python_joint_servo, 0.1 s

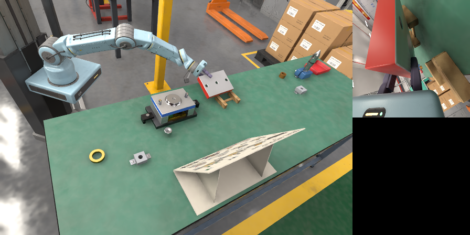R joints -9 65 25 58 77 -51 -134, 874 186 72, 92 -23 -33, -27 26 -93, 28. Torso joints 428. Camera 855 -786 765, -8 66 -74, 96 26 13
arm.servo_j([-0.165, 1.136, 0.430, 1.010, 1.339, -0.894, -2.343])
arm.gripper.move(0.028)
torso.move(0.428)

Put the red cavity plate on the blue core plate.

arm.servo_j([-0.147, 1.171, 0.441, 0.914, 1.342, -0.804, -2.452])
arm.gripper.move(0.016)
